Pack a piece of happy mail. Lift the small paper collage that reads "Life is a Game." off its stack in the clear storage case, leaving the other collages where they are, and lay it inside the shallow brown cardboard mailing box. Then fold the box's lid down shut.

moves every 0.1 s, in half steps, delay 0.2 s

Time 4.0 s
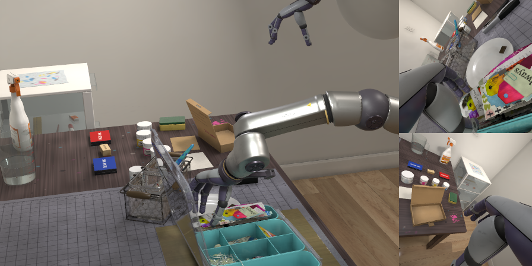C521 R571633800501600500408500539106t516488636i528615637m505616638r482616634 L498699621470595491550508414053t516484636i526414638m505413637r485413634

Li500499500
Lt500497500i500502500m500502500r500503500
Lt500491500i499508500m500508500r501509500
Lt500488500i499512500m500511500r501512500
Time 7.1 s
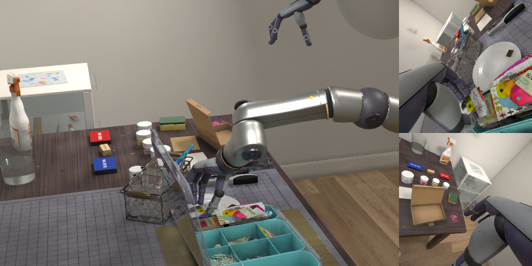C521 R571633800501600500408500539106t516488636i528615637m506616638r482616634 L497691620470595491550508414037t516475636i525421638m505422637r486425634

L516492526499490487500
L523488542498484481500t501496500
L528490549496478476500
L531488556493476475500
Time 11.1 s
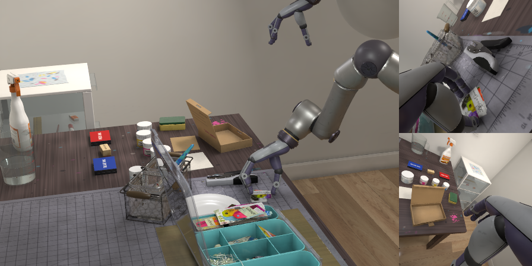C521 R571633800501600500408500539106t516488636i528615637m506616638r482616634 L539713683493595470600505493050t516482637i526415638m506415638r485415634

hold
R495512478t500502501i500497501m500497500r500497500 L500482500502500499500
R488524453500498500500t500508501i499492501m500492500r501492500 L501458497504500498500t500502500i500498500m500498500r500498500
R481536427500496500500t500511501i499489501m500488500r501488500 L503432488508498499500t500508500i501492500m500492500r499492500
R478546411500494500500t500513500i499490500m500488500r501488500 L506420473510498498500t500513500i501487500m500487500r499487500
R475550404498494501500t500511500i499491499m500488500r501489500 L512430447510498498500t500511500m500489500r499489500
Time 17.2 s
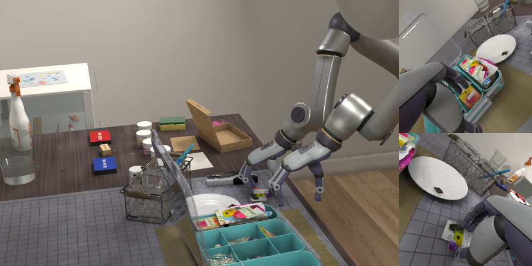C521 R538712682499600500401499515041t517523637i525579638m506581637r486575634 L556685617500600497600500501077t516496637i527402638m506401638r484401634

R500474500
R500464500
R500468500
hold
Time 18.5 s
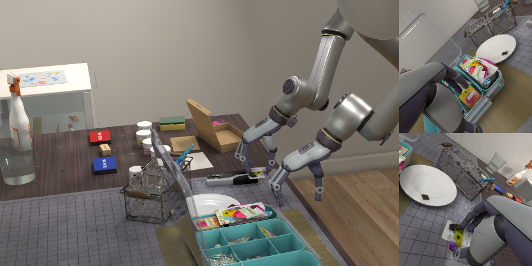C521 R536694695507600499401507507041t517523637i525579638m505581637r486575634 L556685617500600497600500501077t516496637i527402638m506401638r484401634

R484484608499484487500
R487490609498484490500
R488494608497486493500
R487498609498486495500
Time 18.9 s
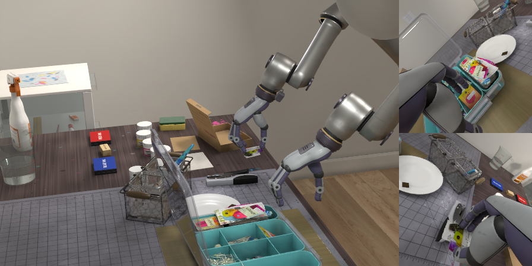C521 R533690717517599498402517496041t517523637i525579638m505581637r486575634 L556685617500600497600500501077t516496637i527402638m506401638r484401634

R488500608498486496500
R489500610500484500500
R489500610500484504500
R488502608498484505500
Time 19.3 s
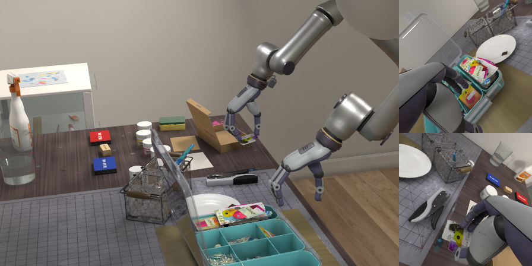C521 R530690741519598497403519485041t517523637i525579638m506581637r486575634 L556685617500600497600500501077t516496637i527402638m505401638r484401634

R487506609500486509500
R484508608500486511500
R481514605501484513500
R475522598502484514500
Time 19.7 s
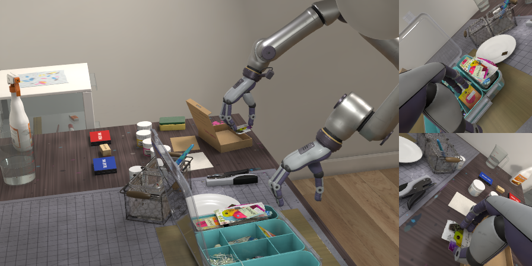C521 R527691764513599498404512475041t517523637i525579638m505581637r486575634 L556685617500600497600500501077t516496637i527402638m506401638r484401634

R472528585502488514500
R471530568501490513500
R475526548502492510500
R482520534501494506500
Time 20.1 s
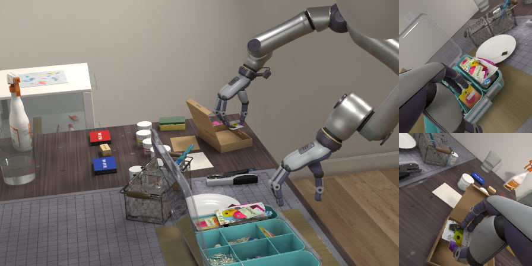C521 R521696783503600499406503465041t517523637i525579638m506581637r486575634 L556685617500600497600500501077t516496637i527402638m506401638r484401634

R490510517
R497504508501500502500
hold
hold
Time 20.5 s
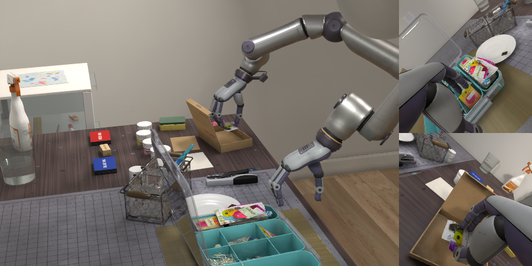C521 R518699788500600500407500463041t517523637i525579638m505581637r486575634 L556685617500600497600500501077t516496637i527402638m505401638r484401634

R497524499t501512498i499493499m500496500
R497548497t502524494i499487497m500492498
R497560497t503535488i498480494m500488496
R497556497t504536488m500488496
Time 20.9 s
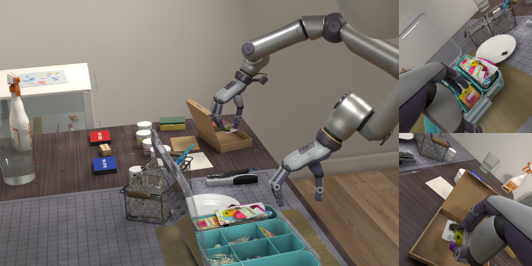C521 R518704787500600500407500463041t516523637i525579638m505582638r486575634 L556685617500600497600500501077t516496637i527402638m506401638r484401634

R497540499498498501500i498479494
R500522500t505534489i498480494
R500508500500500500500t504525493i499486496m500491497r500503500
Rt503508498i500497499m500498499r499507500
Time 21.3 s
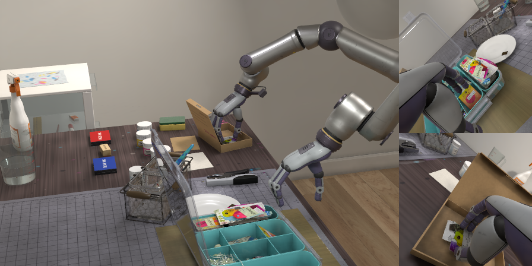C521 R517713787500600499408500462040t515524637i525579638m505582638r486575634 L556685617500600497600500501077t516496637i527402638m506401638r484401634

Rt502495500i500505500m500503500r499509500
Rt501493500i501506500m500503500r499507500
Rt500492501i501506500m500503500
Rt500496500i500502500
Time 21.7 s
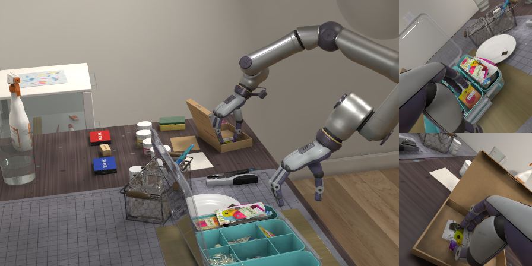C521 R517713787500600499407500462046t516521636i525583638m505584638r485584634 L556685617500600497600500501077t516496637i527402638m506401638r484401634

Rt500499500
hold
Rt500501500
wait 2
R500484500
R500462500t500497500i500503500m500503500r500503500
R503432501499500503500t500491500i501509500m500508500r499509500
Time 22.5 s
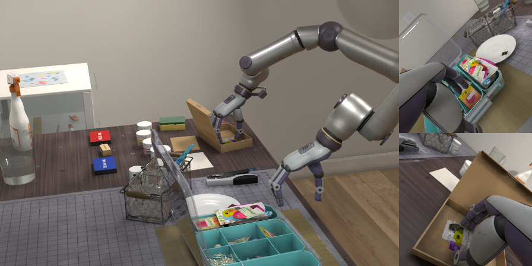C521 R517713787500600499407500462051t516518637i526585638m505586638r485585634 L556685617500600497600500501077t516496637i527402638m506401638r484401634

R505412502498500505500t500487500i501513500m500513500r499513500
R509402500495500509500m500510500
R510402498494500511500
R507402497495500513500
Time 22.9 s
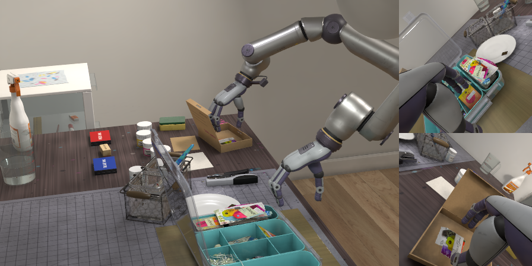C521 R518697787497600498407497462072t516508637i527596638m506596638r484596634 L556685617500600497600500501077t516496637i527402638m506401638r484401634

R499406492495500513500
R467434480494500511500
R435462467495500509500
R419490459496500506500
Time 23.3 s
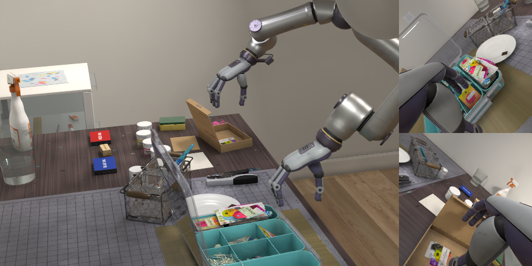C521 R517677785487599494408486463078t516505637i527598638m506599638r484599634 L556685617500600497600500501077t516496637i527402638m505401638r484401634

R416504458496500506500
R431536467498500505500
R448562477498500505500
R473568488
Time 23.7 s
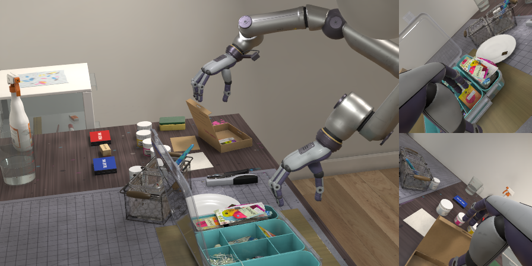C521 R500675777483598491409481463078t516505637i527598638m506599638r484599634 L556685617500600497600500501077t516496637i527402638m505401638r484401634

R492560497
R501534502
R501512502
hold
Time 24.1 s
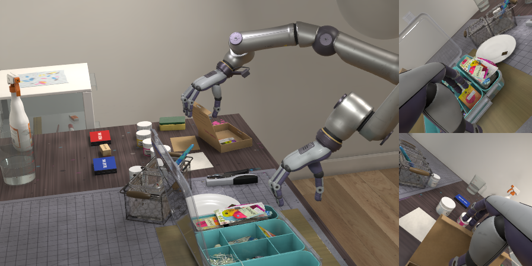C521 R495688774482598491409479463078t516505637i527598638m505599638r484599634 L556685617500600497600500501077t516496637i527402638m506401638r484401634

hold
R532496514502502499500
R565490528503502497500
R578482538503502492500
